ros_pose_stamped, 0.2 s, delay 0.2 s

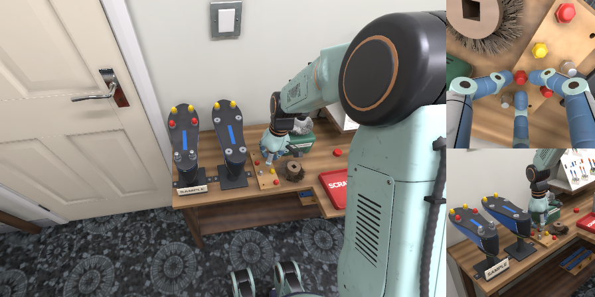R 448 -41 44, 0 0 -100, 0 100 0, 23, tips 0 -20 146, 17 10 146, -17 10 147. Base. Head -9 52. Camera 55 198 647, 61 -10 -79, -16 -99 0
pose: {position: {x: 0.4476, y: -0.0406, z: 0.0437}, orientation: {x: 0.002, y: -1.000, z: 0.002, w: 0.001}}
gripper: {position: 0.0234}
thumb: {thumb_x: 0.0000, thumb_y: -0.0196, thumb_z: 0.1463}
index: {index_x: 0.0171, index_y: 0.0100, index_z: 0.1465}
middle: {middle_x: -0.0167, middle_y: 0.0104, middle_z: 0.1467}
base: {forward: 0.0000, left: 0.0000, turn_left: 0.000}
head: {pan: -0.160, tilt: 0.908}

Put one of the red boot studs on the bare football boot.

pose: {position: {x: 0.4468, y: -0.0405, z: 0.0304}, orientation: {x: 0.002, y: -1.000, z: 0.002, w: 0.001}}
gripper: {position: 0.0232}
thumb: {thumb_x: 0.0000, thumb_y: -0.0197, thumb_z: 0.1463}
index: {index_x: 0.0178, index_y: 0.0092, index_z: 0.1464}
middle: {middle_x: -0.0167, middle_y: 0.0103, middle_z: 0.1468}
base: {forward: -0.0001, left: 0.0002, turn_left: 0.000}
